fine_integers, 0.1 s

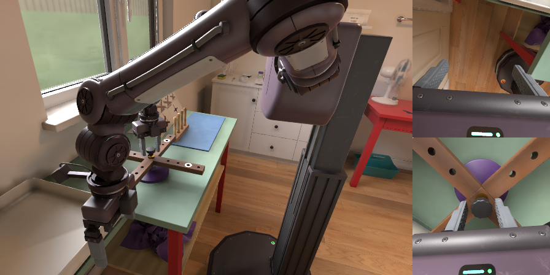R 515 41 106, 0 0 -100, -69 -72 0, 46. L 424 464 155, 0 0 -100, 0 -100 0, 110. Base. Camera 212 782 568, 11 -89 -45, -98 -16 7
51541,4061,10558,29162,-11657,51,4626,42360,46373,15521,31392,-6,-31,11000,0,0,0

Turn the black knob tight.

51528,4024,10572,29129,-11704,42,626,42371,46354,15524,31398,-4,-51,11000,0,3,0
